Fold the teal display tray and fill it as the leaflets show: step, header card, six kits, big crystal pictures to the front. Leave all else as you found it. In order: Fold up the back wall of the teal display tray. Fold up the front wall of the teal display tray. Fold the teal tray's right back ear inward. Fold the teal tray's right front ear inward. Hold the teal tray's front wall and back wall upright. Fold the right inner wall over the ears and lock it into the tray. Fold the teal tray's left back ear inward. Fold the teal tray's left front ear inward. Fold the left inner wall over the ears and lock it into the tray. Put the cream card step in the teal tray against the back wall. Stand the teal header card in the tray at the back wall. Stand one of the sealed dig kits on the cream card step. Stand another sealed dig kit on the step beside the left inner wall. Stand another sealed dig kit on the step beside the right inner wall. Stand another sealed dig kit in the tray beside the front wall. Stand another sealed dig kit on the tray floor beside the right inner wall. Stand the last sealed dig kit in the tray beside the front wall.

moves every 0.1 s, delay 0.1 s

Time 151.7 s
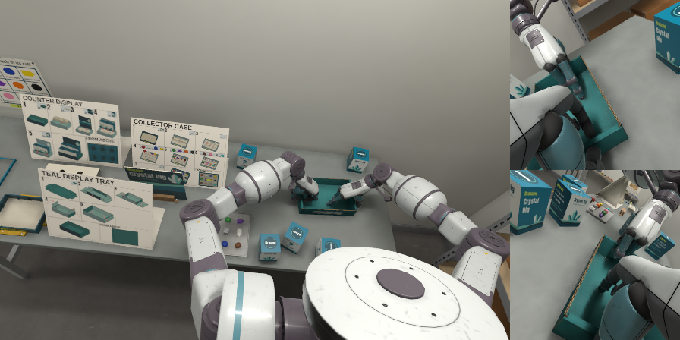C555 R633813429500600498400500501083t521486652i522625654m509554594e696718338 L582810430488599495401488501004t524459633i527425633m509444579e476744368

L497499502500499485500
L497499501500499485500
L498499501500500490500
Ri501487503 Lt502482490i502519489
hold
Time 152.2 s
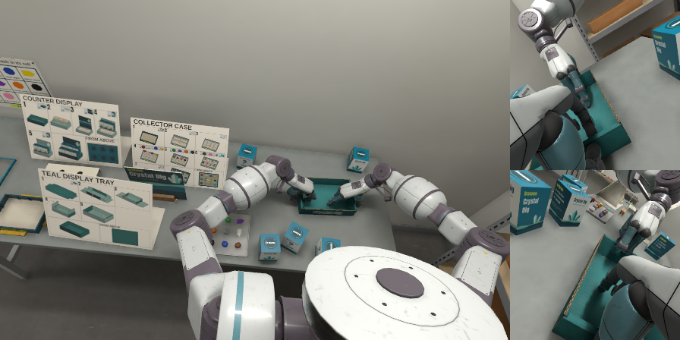C555 R633813429500600498400500501083t521486652i522625654m509554594e696718338 L581809430510599495400510500001t525457633i529426634m509444578e470750361

L500503502
hold
hold
Ri501486503
hold
hold
hold
hold
hold
hold
hold
hold
hold
Ri502486503
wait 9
L500504502500500495500
L499505502500500491500
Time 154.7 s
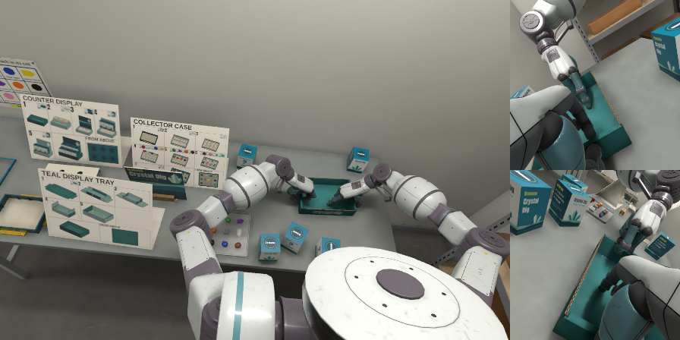C555 R633813429500600498400500501083t521486652i522626654m509554594e696718338 L581809430510599495400510500001t525457633i527427634m509444578e469750361

L499505502499500489500
L499504502499500490500t501482491i504519489e496508490
L499504502500500490500
L499503502500500490500
hold
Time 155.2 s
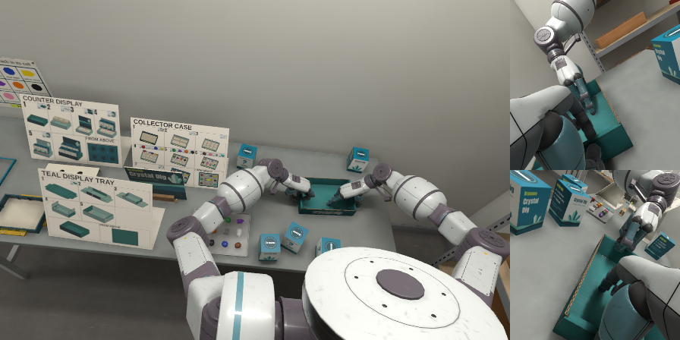C555 R633813429500600498400500501083t521486652i522626654m509554594e696718338 L581808430525597495403525501001t525457633i527427635m509444578e467754356

hold
Li504520486
hold
hold
L501504502500500499500
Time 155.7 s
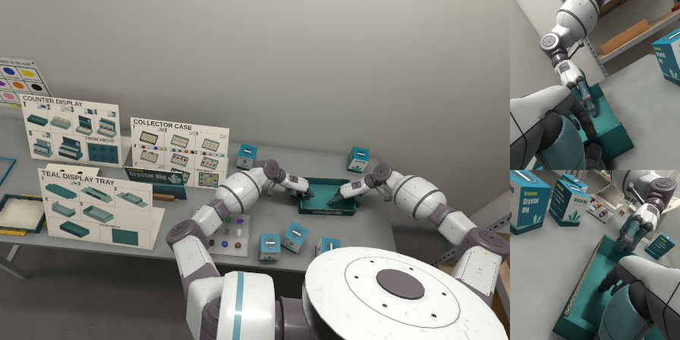C555 R633813429500600498400500501083t521486652i522626654m509554594e696718338 L581808430530595494405531500000t526456633i529427635m509444578e467756354

hold
hold
hold
hold
Lt500483493i502520486
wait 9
Li503520485
hold
hold
hold
Ri502486503
Lt501487495i503517489
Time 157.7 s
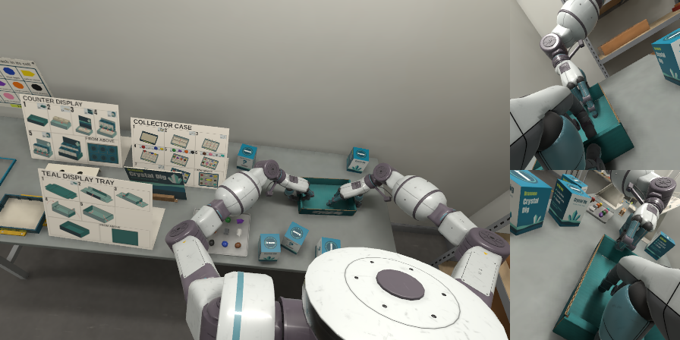C555 R633813429500600498400500501083t521486652i522626654m509554594e696718338 L581808430531595495405531500001t525457633i528427635m509444578e467756354

L502504502499500502500t500495498i501507496
L503505503499500505500t501500500i501500500
L505507503499500509500t501501500i501499500
L507509503499500511500t500501500i500498500
L507510502499501512500t500501500i500499500
